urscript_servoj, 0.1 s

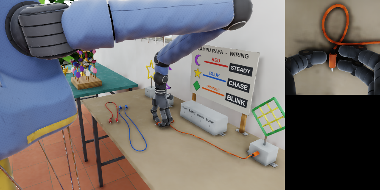R joints 99 37 -125 116 -59 -7 -85, 642 -190 4, 1 1 -100, -33 -94 -1, 20, tips 0 -22 159, 15 20 160, -15 20 160. Torso joints 706. Base. Camera -218 -816 562, 71 62 -34, 65 -76 -2
servoj([1.7228, 0.6378, -2.1854, 2.0207, -1.0377, -0.1178, -1.4871])
rq_move(221)
set_thumb([0.000, -0.022, 0.159])
set_index([0.015, 0.020, 0.160])
set_middle([-0.015, 0.020, 0.160])
set_torso([0.706])
set_base([0.000, 0.000, 0.0000])

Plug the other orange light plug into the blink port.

servoj([1.7107, 0.6447, -2.1672, 2.0181, -1.0522, -0.1231, -1.5072])
set_index([0.015, 0.021, 0.160])
set_torso([0.705])
set_base([0.000, 0.000, 0.0003])
